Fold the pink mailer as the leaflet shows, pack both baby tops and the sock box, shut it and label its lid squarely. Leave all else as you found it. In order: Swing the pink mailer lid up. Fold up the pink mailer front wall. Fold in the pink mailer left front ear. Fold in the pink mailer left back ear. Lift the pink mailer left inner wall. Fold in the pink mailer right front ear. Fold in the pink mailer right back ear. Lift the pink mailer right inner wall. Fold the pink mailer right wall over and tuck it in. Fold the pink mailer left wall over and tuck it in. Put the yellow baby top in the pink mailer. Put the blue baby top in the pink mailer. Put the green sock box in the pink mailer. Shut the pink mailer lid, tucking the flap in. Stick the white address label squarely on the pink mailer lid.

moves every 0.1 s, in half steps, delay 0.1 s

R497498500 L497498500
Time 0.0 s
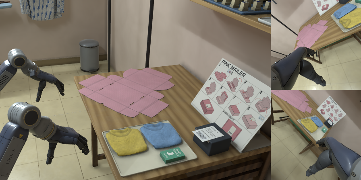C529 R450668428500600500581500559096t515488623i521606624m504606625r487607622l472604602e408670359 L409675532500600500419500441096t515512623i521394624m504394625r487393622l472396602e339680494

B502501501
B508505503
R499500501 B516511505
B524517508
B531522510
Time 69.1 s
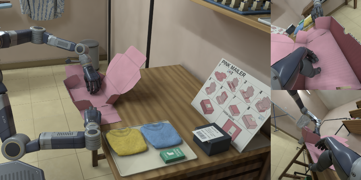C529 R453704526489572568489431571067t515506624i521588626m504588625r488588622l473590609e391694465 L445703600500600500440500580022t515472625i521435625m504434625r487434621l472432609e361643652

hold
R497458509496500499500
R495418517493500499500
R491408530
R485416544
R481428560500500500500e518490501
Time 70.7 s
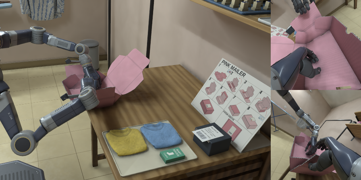C529 R448677547490576564488435575066t516507625i521588626m504588625r488588622l473590609e399691466 L445703600500600500440500580023t515472624i521435625m505434625r487434621l472432609e361643652

R531496408501500501500t499499500
R519498443t499498500
R507498482
hold
R499500501500500500500
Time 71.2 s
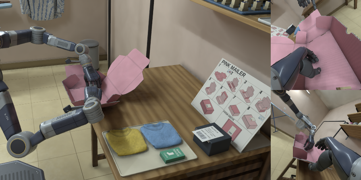C529 R454676529490575566489433574067t515506625i521588626m504588625r488588622l473590609e399688461 L445703600500600500440500580023t515472624i521435626m504434625r487434621l472432609e361643652

R500504497 L497504503t497504500i500494500m500496500r500496500l500496500
R505514474 L497468503t497512500i500486500m500490500r500490500l500490500e499476504
R511526452 L499424507t498514500i500484500e499454507
R510532438 L503406523499506501500t501507500i500493500e503454503
R509534439 L509418542499512504500t503501500i500501500
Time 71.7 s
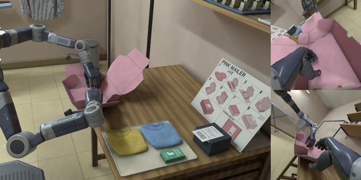C529 R456679524489574566489433574067t515506625i521588626m504588625r488588622l473590609e398688460 L445696601500600500440500580042t512482624i521423626m504426625r487425621l472423610e361638653

R509542453 L518434568496516507500
R507550470 L523446583494520509500t501498500
R506546494500498500500e501498501 L521456579496520507500
R504540513500496500500 L519462569497518506500
R502532518 L514468555497514506500
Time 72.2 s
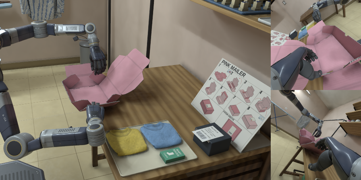C529 R459691513489574566488433573067t515506625i521588626m504588625r488588622l473590609e397688458 L450678618494600497453500588043t515482624i521424626m504424625r487424621l472422609e367632649

R500516511 L505482530499508504500
hold
hold
hold
R497500500
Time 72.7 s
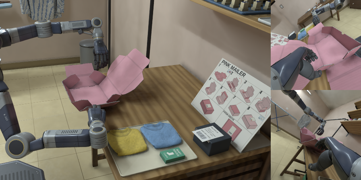C529 R459695516488574566488433573067t515506625i521588626m504588625r488588622l473590609e398688460 L452674626491599496459500591043t515482624i521424626m504424625r487424621l472422609e374630642

hold
L496498501
R496498501
hold
L496500499
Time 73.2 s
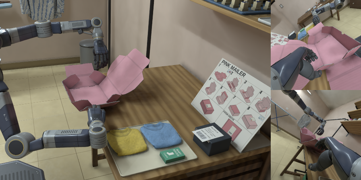C529 R459695516488574566488433573067t515506625i521588626m504588625r488588622l473590609e398688460 L452674626491599496459500591043t515482624i521424626m504424625r487424621l472422609e374630643

hold
hold
L496518499
L493544499
L492560500499500501500e499526501
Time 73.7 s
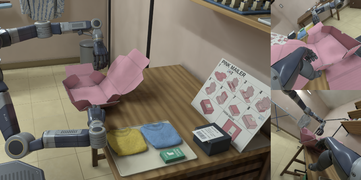C529 R459695516488574566488433573067t515506625i521588626m504588625r488588622l473590609e397688460 L451677626491599496459500591043t515482624i521424626m504424625r487424621l472422609e373631643

L492562500
L494542500
L497516500500500500500
L497500500
hold
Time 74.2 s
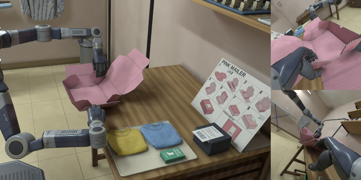C529 R459695516488574566488433573067t515506625i521588626m504588625r488588622l473590609e398688460 L451688626490599495459500591043t515482624i521424626m504424625r487424621l472422609e372637644

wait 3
L497496500
hold
hold
L499500496t500498500i500503500m500502500r500501500l500501500
L498500493t500495500i500506500m500505500r500505500l500504500
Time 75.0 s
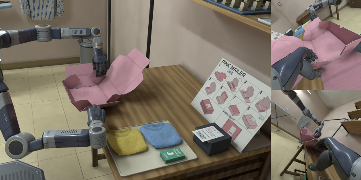C529 R459695516488574566488433573067t515506625i521588626m504588625r488588622l473590609e398688460 L450688626490599495459500591043t515482624i521424626m504424625r487424621l472422609e372637644

L500498492i500506500
L500498494t500495500i500506500m500505500r500505500l500504500
L499498496t500496500i500506500m500505500r500505500l500505500
Lt500496500i500506500m500505500l500505500
Lt500496500i500506500m500505500r500505500l501505500
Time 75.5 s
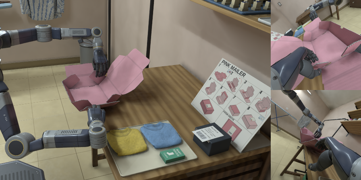C529 R459695516488574566488433573067t515506625i521588626m504588625r488588622l473590609e398688460 L451688624490599495459500591029t515476624i521433626m504431625r487430621l472427609e373637643

Lt500495500i500506500m500505500r500504500l501506500
Lt500495500i500506500m500505500r500505500l500506500
Lt500495500i500507500m500505500r500505500l500505500
Lt500495500i500507500m500505500r500505500l500506500
Lt500495500i500507499m500505500r500505500l500506500
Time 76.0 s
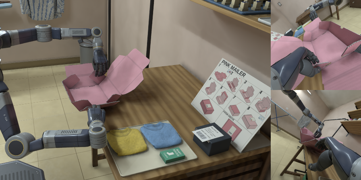C529 R459695516488574566488433573067t515506625i521588626m504588625r488588622l473590609e398688460 L451688624490599495459500591013t515469625i521442626m504439625r487438621l472436609e373637643

Lt500495500i500505499m500505500r500505500l500506500
Lt500495500m500505500r500505500l500506500
Lt500498500m500505500r500505500l500505500
Lt501492497i500504498m500501499r500508500l500506500
Lt503476489i499513494m501504496
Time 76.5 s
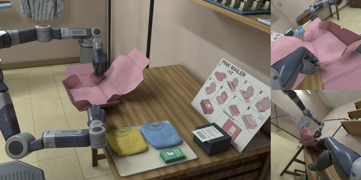C529 R459695516488574566488433573067t515506625i521588626m504588625r488588622l473590609e398688460 L451688624490599495459500591001t515464625i521448626m504447626r487446622l472446610e373637643

Lt505463480i498520490m501508495r501506497
Lt505461477i497523488m501509495r502507497
Lt505463478i497524487
Li497525487r501506497l500501500
hold
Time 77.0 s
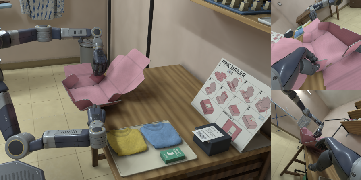C529 R459695516488574566488433573067t515506625i521588626m504588625r488588622l473590609e398688460 L451688624490599495459500591000t516460623i521448625m505448624r488450622l472450610e373637643

hold
hold
R502496521506496500500
R506492540510494501500
R508490544511494503500 L496500499501500496500
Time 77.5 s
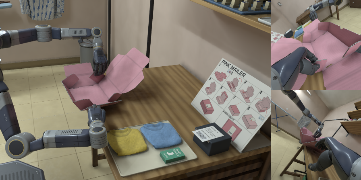C529 R459695516488574566487433573067t515506625i521588626m504588625r488588622l473590609e398688461 L451688624490599495459500591000t516460623i521448626m505449624r488451621l472451610e373637643

R506488540511496503500 L490502496504500490500
R506484534510498501500 L482502493510500481500t503464479i497526485m500507496r501504498
R505482527508500500500 L473504491514500471500
R505482524507500501500 L472506489514500469500
R505482524507500501500 L473508488514500469500e437502539
